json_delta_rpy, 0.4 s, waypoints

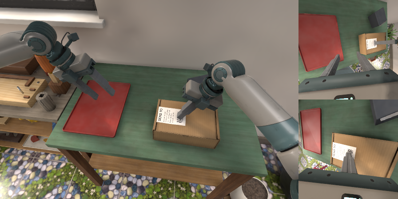R 675 -23 93, -10 40 -91, 23 -88 -42, 0. L 583 258 190, 20 -38 -90, 25 -87 42, 70. Camera 275 -91 665, 57 29 -77, 42 -91 -3

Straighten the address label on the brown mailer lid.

{"right": {"position": {"x": -10.2, "y": 37.1, "z": -1.4}, "rotation": {"roll": 0.0, "pitch": 0.2, "yaw": 0.0}}, "left": {"position": {"x": 0.5, "y": 0.6, "z": -0.2}}}
